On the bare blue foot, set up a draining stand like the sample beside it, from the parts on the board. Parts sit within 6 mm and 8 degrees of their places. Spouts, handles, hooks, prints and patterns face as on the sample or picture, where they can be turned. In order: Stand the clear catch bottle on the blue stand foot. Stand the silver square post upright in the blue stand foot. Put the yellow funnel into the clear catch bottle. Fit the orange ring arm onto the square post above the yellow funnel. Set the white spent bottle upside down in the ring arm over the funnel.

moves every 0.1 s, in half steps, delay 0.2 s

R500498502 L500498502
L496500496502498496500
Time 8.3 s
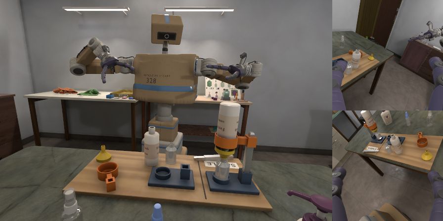C513 R444504448557550435418541460126t500426646i500574647e362494513 L562497447408507462462464585126t500575646i500426647e630511531

L493504488501498490500
L484512473505494482500
L479520457510490471500
L472530444515486463500
L465536432517482457500
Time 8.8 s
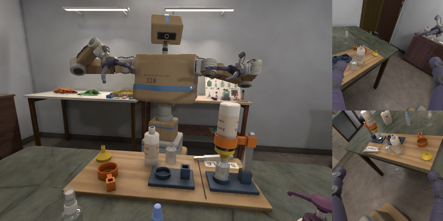C513 R444504448557550435418541460126t500426646i500574647e362494513 L559500441411520459454466582126t500575646i500426647e634505524

L463540428519478453500
L463544428521478450500
L465546432519476451500
L465548432519474451500
L468538438517474453500e418436327
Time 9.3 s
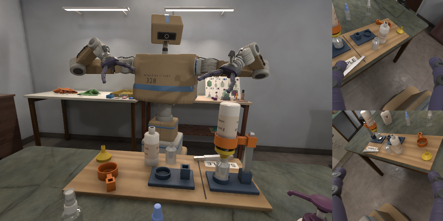C513 R444504448557550435418541460126t500426646i500574647e362494513 L550513422436561453429477567126t500575646i500426647e636488488

L470526446515476457500e404430356
L479500459510480463500e409424400
L486476473506486472500e424424439
L493454484503490482500e448428475
L498444494501494492500e470438500
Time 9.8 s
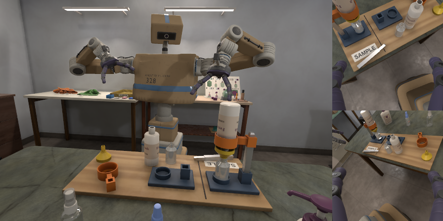C513 R444504448557550435418542460126t500426646i500574647e362494513 L545518409469582453414497552126t500575646i500426647e615471457

L502456502e486462507
L502478502
hold
R500498502
hold
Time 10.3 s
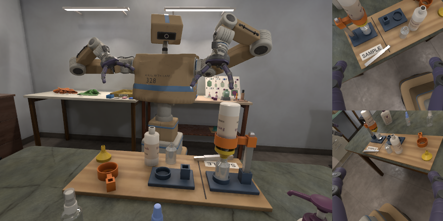C513 R444504448557550435418542460126t500426646i500574647e362494513 L545510408473584453413500549126t500575646i500426647e611462457

hold
L500496504
L500496504
L500496504
L500496504
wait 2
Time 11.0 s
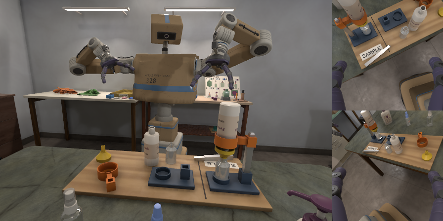C513 R444504448557550435418542460126t500426646i500574647e362494513 L545510408473584453413500549126t500575646i500426647e611462457

hold
B504503500
B511507500
B519513500
B526518500
B532522500
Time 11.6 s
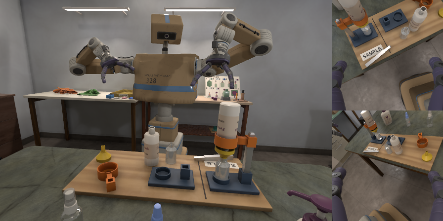C513 R445504445557550435418541460126t500426646i500574647e364494508 L545509406473584452413500549126t500575646i500426647e613462453

B537525500
B542528500
B545531500
B548532500
B548532500
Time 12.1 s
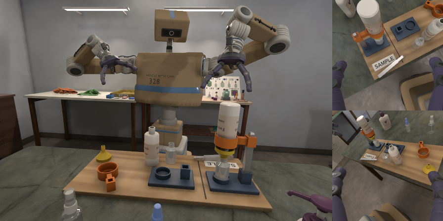C513 R452504423557550435418542460126t500426646i500574647e372494485 L553510384473584452413500549126t500575646i500426647e621462430

B549533500
B546532500
B543530500
B539527500
B535523500
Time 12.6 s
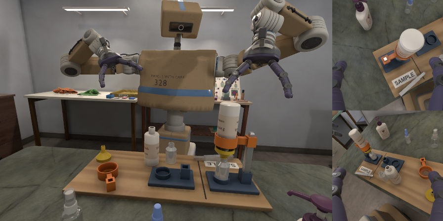C513 R463504395557550435418542460126t500426646i500574647e382494458 L564510355473584453413500549126t500575646i500426647e631462402

B529519500
B523515500
B515511500
B508505500
hold
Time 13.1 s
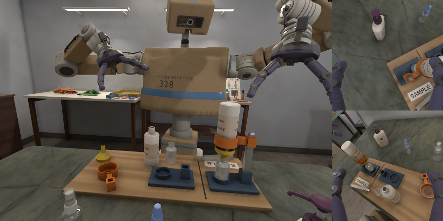C513 R469504377557550435418542460126t500426646i500574647e387494442 L570510337473584453413500549126t500575646i500426647e637462386

hold
hold
hold
hold
hold
